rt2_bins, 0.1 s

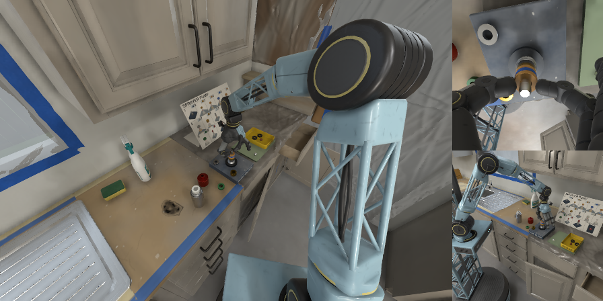R 630 289 1030, 0 0 -100, 74 -67 0, 24, tips 0 -27 159, 30 99 175, 0 20 161, -30 97 175. Base. Head 10 44. Camera 21 217 1640, 71 12 -70, 17 -99 0

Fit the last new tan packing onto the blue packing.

0 128 128 127 128 128 128 240 128 128 128 128 128 128 128 128 128 128 127 128 128 128 128 128 128
